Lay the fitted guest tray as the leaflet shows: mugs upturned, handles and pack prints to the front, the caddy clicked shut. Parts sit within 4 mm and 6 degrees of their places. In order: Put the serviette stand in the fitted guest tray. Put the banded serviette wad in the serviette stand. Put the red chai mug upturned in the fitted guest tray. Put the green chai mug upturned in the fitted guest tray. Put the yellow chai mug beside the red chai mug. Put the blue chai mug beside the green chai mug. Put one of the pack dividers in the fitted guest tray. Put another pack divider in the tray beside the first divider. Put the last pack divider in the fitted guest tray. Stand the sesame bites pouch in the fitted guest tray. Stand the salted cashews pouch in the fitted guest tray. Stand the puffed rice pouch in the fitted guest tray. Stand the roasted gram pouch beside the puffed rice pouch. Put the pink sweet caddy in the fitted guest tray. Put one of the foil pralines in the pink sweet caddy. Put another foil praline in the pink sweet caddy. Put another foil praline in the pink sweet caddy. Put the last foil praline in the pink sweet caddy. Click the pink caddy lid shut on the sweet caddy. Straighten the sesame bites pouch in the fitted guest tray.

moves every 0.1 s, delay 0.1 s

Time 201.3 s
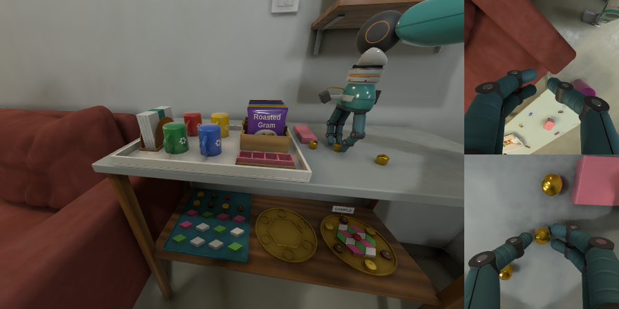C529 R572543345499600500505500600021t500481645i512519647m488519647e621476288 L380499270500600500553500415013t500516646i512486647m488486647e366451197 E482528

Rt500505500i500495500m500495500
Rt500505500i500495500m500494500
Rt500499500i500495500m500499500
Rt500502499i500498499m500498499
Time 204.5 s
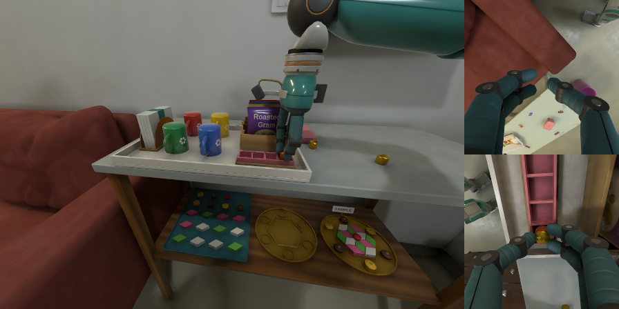C529 R528539324500600499513501599013t500484645i512514646m488514647e600489303 L380499270500600500553500415013t500516646i512486647m488486647e366451197 E482528

Rt500504499i500497499m500497499
Rt500501500i500499500m500499500
Rt500499500i500501500m500501500
Rt500498500i500502500m500502500
Rt500497500i500504500m500504500
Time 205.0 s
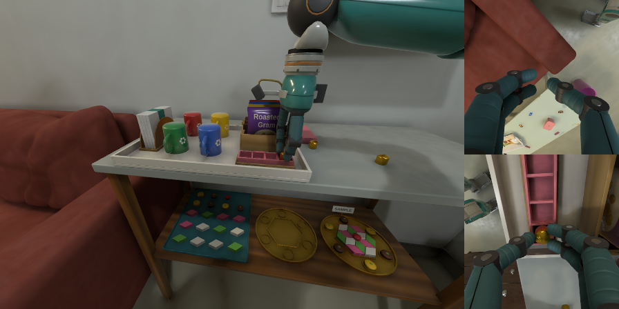C529 R528539324500600499513501599016t500483646i512515647m488515647e600489303 L380499270500600500553500415013t500516646i512486647m488486647e366451197 E482528

Rt500496500i500504500m500504500
Rt500498500
hold
R500499500
R500490500
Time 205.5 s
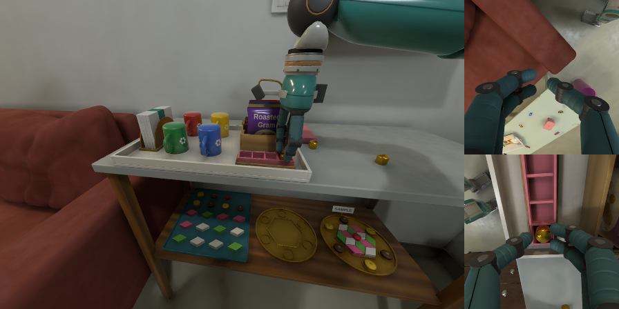C529 R528539324500600499513501599023t500480646i512519647m488519647e600489303 L380499270500600500553500415013t500516646i512486647m488486647e366451197 E482528

R500481500m500501500
R500485500i500501500
Rt500499500
hold
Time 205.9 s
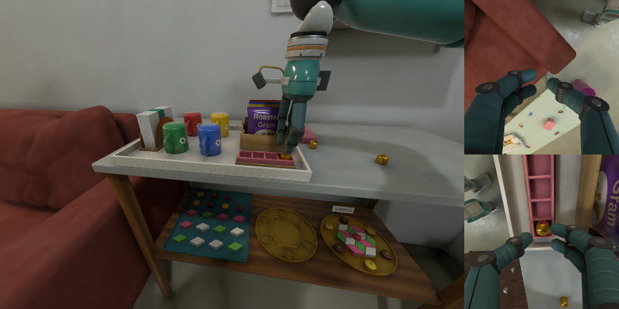C529 R528533324500600499513501599023t500480646i512519647m488520647e600486304 L380499270500600500553500415013t500516646i512486647m488486647e366451197 E482528

hold
R513488501t500496500i500504500m500504500
R528476502500499499500
R541477503501498499500
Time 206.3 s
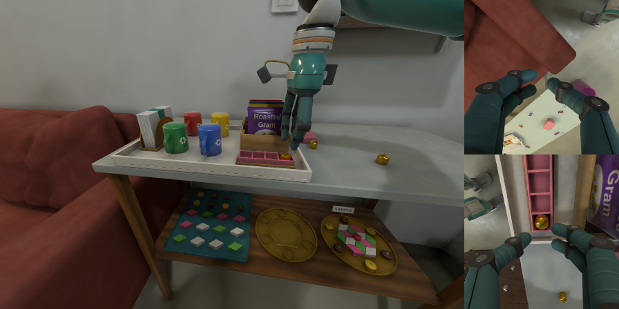C529 R534528325500600499513501599029t500476646i512522647m488522647e605482302 L380499270500600500553500415013t500516646i512486647m488486647e366451197 E482528

R549485503500498500500
R553491503500498500500
R555495504500498500500
R553499503500497500500
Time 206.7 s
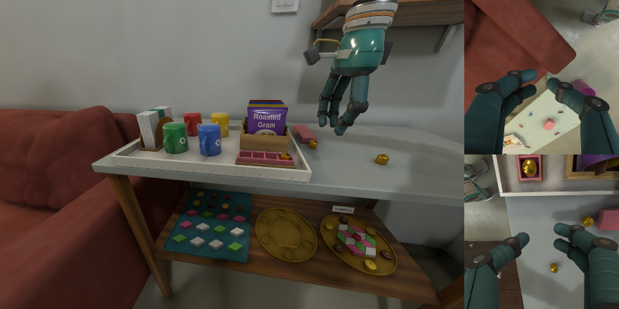C529 R557524326499600500510500599032t500475646i512524647m488524647e622468288 L380499270500600500553500415013t500516646i512486647m488486647e366451197 E482528

R553502503500497499500
R553507504500498499500
R550512504500498500500
R541519503500498500500
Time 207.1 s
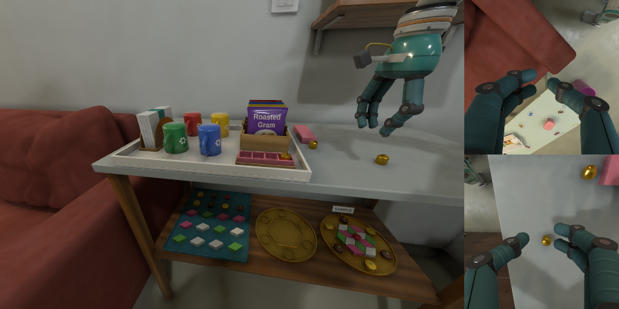C529 R580527328500600500507500600032t500475646i512524647m488524647e627446274 L380499270500600500553500415013t500516646i512486647m488486647e366451197 E482528

R529522502
R515515501500499500500
R505505501
hold
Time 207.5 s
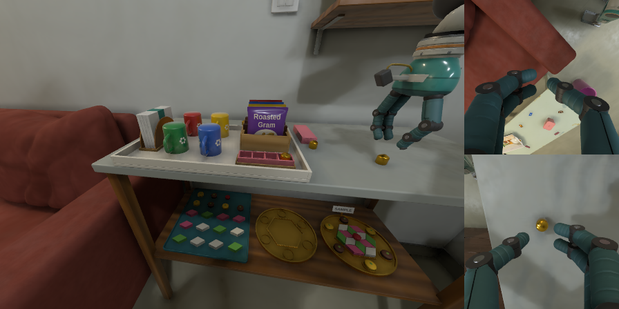C529 R588533329500600500505500600032t500475646i512524647m488524647e627443272 L380499270500600500553500415013t500516646i512486647m488486647e366451197 E482528

hold
R499511500
R500522500
R500525500
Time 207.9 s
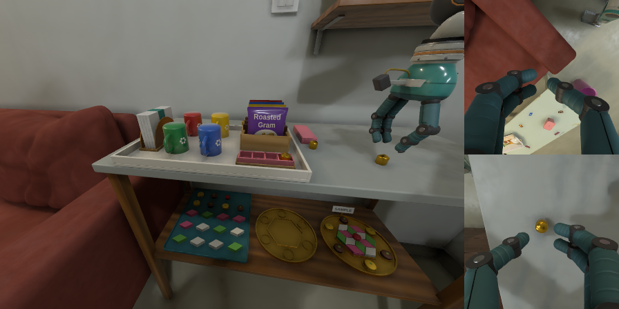C529 R588538329500600500505500600032t500475646i512524647m488524647e628447273 L380499270500600500553500415013t500516646i512486647m488486647e366451197 E482528

R500520501
R500512500
hold
hold
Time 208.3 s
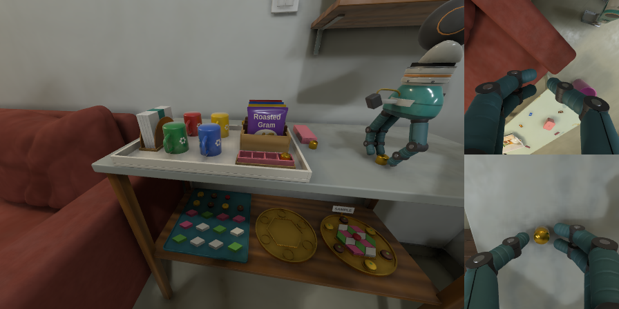C529 R588543329500600500505500600032t500475646i512524647m488524647e629453274 L380499270500600500553500415013t500516646i512486647m488486647e366451197 E482528

R500500500
Rt500505500i500495500m500495500
Rt500506500m500494500
Rt500506500i500495500
Rt500506500i500495500m500494500
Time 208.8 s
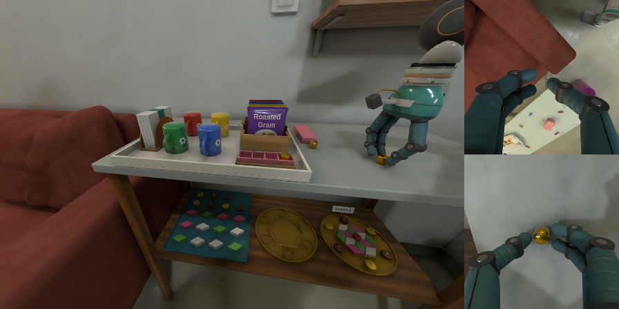C529 R588543329500600500505500600022t500480646i512519647m488519647e629453274 L380499270500600500553500415013t500516646i512486647m488486647e366451197 E482528

Rt500506500i500495500m500494500
Rt500506500i500495500m500494500
Rt500501500i500495500m500499500
Rt500502499i500499500m500498499
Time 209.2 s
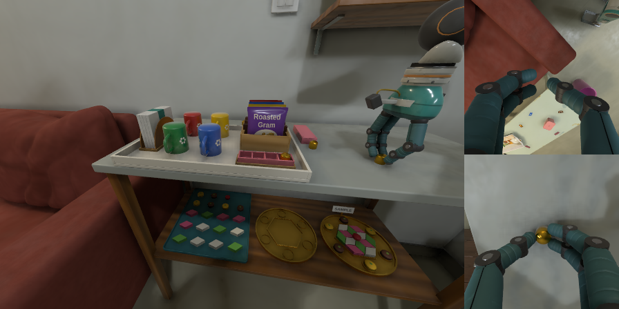C529 R588543329500600500505500600014t500484646i512515647m488515648e629452274 L380499270500600500553500415013t500516646i512486647m488486647e366451197 E482528

Rt500506498i500497499m500495498
Rt500507497i500497498m500494498
R500499500t500506498m500495499
R499489500
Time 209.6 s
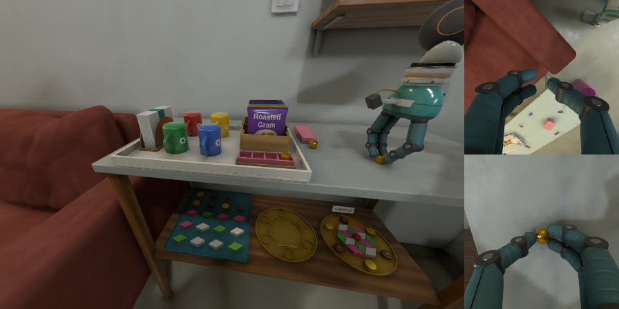C529 R588543329500600500505500600013t500485646i512515647m488515647e629452274 L380499270500600500553500415013t500516646i512486647m488486647e366451197 E482528

R495478500m500495498
R482472499500501500500
R469472499500502500500
R460477499e498523514
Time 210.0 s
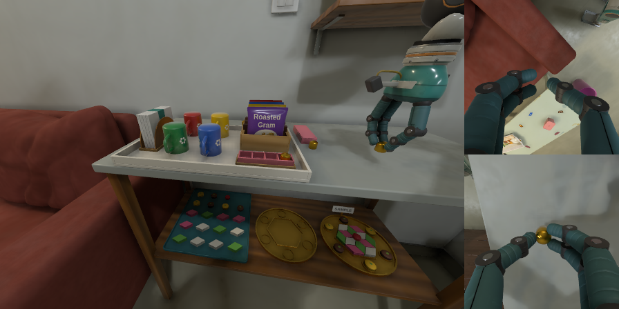C529 R581532328500600501507499600013t500485646i512515646m488515647e628450275 L380499270500600500553500415013t500516646i512486647m488486647e366451197 E482528

R455482499500502500500
R452487499500502500500
R451491498500502500500
R450495498500502500500
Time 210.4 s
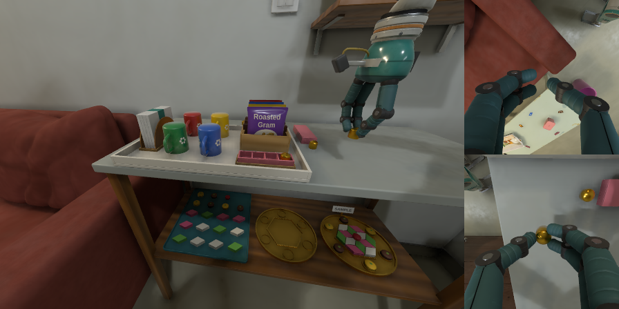C529 R560526327500600500509500600013t500485646i512515646m488515647e623467286 L380499270500600500553500415013t500516646i512486647m488486647e366451197 E482528

R451498498500503500500
R451500498t500506498
R450502498500502501500
R450507498m500494498
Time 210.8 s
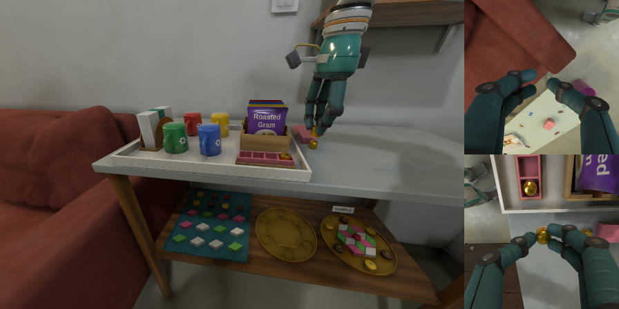C529 R538526327500600500512500599013t500485646i512515646m488515647e607480300 L380499270500600500553500415013t500516646i512486647m488486647e366451197 E482528

R453512498500502501500e462511523
R464518498e472505516
R477521498500501500500
R489516498i500496499
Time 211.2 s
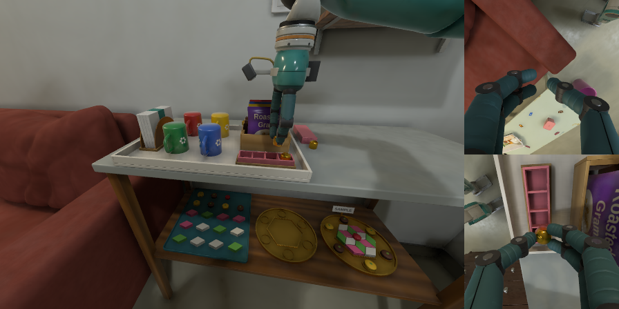C529 R522533326501600500514500599013t500485646i512515646m488515647e594485308 L380499270500600500553500415013t500516646i512486647m488486647e366451197 E482528

Rt500507498
hold
hold
hold
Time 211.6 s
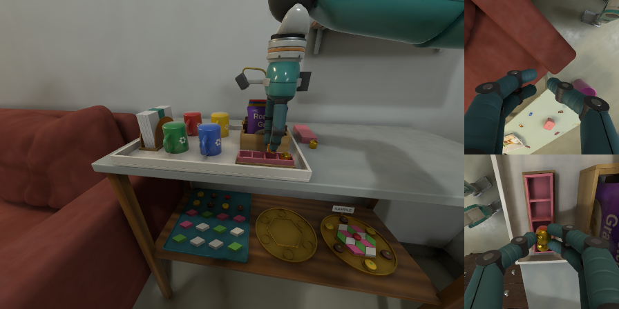C529 R521534326500600500514500599013t500485646i512515647m488515647e593486308 L380499270500600500553500415013t500516646i512486647m488486647e366451197 E482528

R500504499
R500507499
R500508499
R500507500
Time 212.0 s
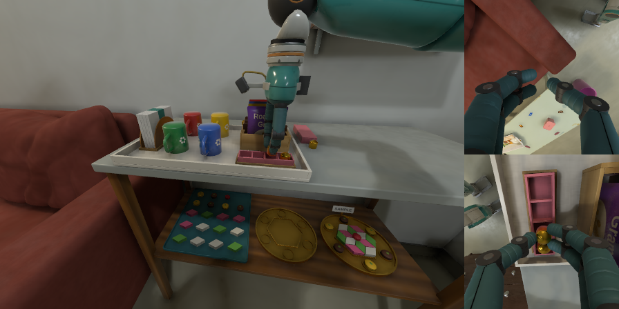C529 R521536325500600500514500599013t500485646i512515647m488515647e594487308 L380499270500600500553500415013t500516646i512486647m488486647e366451197 E482528

R500506500
R500506500
hold
hold
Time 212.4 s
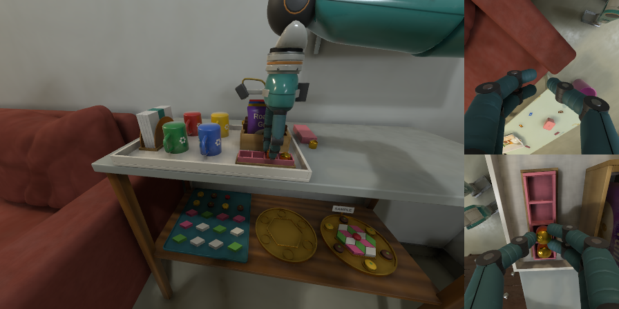C529 R521539325500600500514500599013t500485646i512515647m488515647e594488307 L380499270500600500553500415013t500516646i512486647m488486647e366451197 E482528

hold
Rt500503499i500498499m500497499
Rt500501500i500499500m500499500
Rt500498500i500502500m500502500
Rt500497500i500503500m500503500
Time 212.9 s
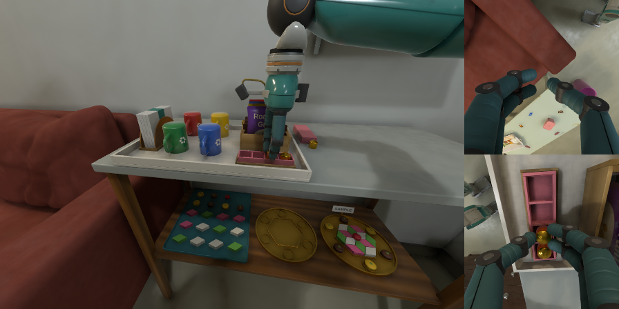C529 R521539325500600500514500599015t500484647i512516647m488516647e594488307 L380499270500600500553500415013t500516646i512486647m488486647e366451197 E482528

Rt500496500i500504500m500504500
Rt500494500i500505500m500505500
Rt500496499i500502500m500503500
Rt500498499
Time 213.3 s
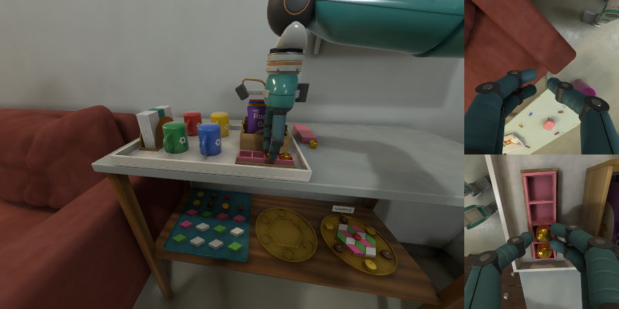C529 R521539325500600500514500599024t500479646i512520647m488520647e594488307 L380499270500600500553500415013t500516646i512486647m488486647e366451197 E482528

hold
hold
R500495500m500501499
R500485500
R500482500
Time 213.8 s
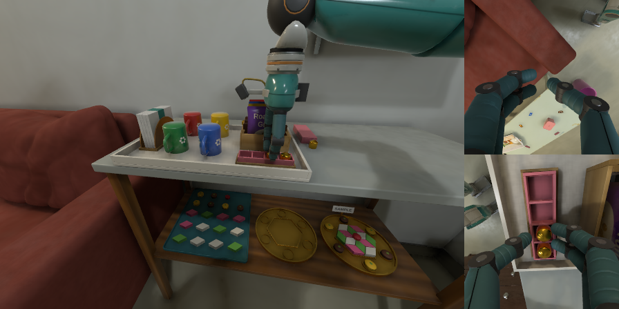C529 R521537325500600500514500599025t500479646i512520647m488520647e594486308 L380499270500600500553500415013t500516646i512486647m488486647e366451197 E482528

Rm500499500
Rm500499501
hold
hold
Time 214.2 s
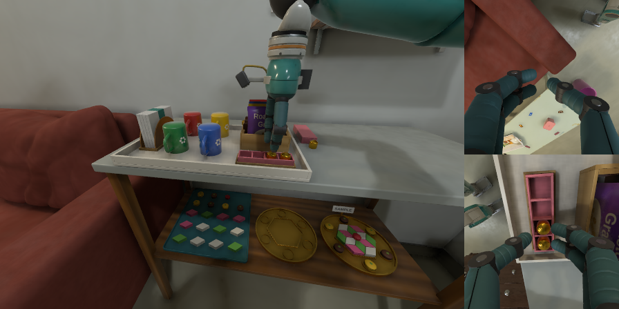C529 R521533325500600500514500599025t500479646i512520647m488520647e594485308 L380499270500600500553500415013t500516646i512486647m488486647e366451197 E482528

R509487502501492499500t500496500i500504500m500504500
R518476504502483498500
R524476505503478497500t500497500
R526482505502475497500
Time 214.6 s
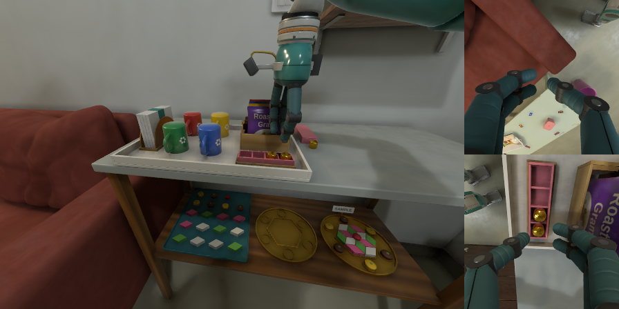C529 R528526327502600503493497600031t500475646i512523647m488523647e598480307 L380499270500600500553500415013t500516646i512486647m488486647e366451197 E482528

R525487507501474498500
R523491507500474499500
R522494509499474499500
R520496511499474499500
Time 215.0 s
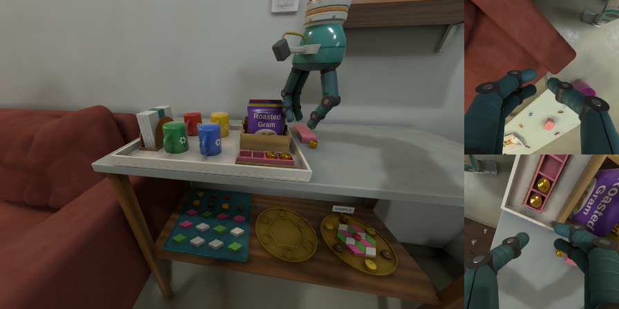C529 R538521330502600505455497589032t500475646i512524647m488524647e607473302 L380499270500600500553500415013t500516646i512486647m488486647e366451197 E482528

R518498513499474499500
R518500514499475499500
R516502515499474500500
R515505517498474500500
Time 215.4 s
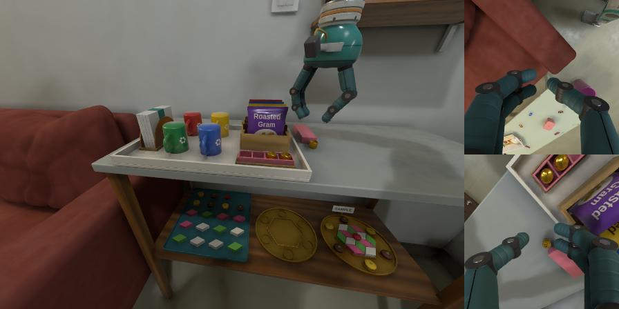C529 R546521336501600504424498565032t500475646i512524647m488524647e611471299 L380499270500600500553500415013t500516646i512486647m488486647e366451197 E482528

R515507518498474499500
R514509518499474499500
R515511518499474499500
R515515518499475500500
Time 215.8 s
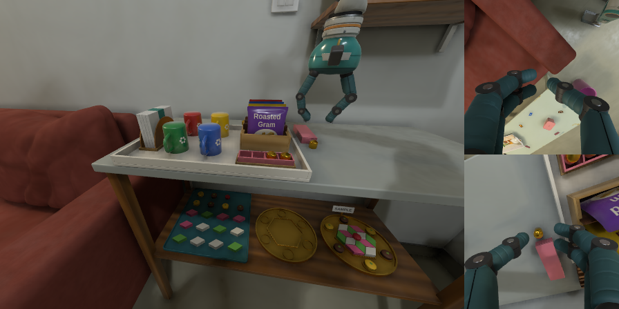C529 R552525344501600502405500532032t500475646i512524647m488524647e612472298 L380499270500600500553500415013t500516646i512486647m488486647e366451197 E482528

R512519516499477501500
R509521513499481501500
R505514507499489500500
hold
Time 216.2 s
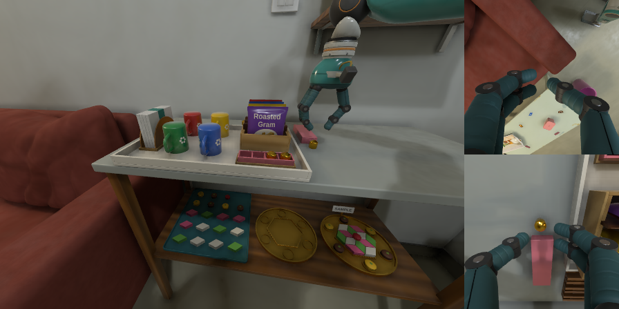C529 R557533349500600500400500505032t500475646i512524647m488524647e611475298 L380499270500600500553500415013t500516646i512486647m488486647e366451197 E482528

hold
R499499500
R500501501
R500511500e500500500
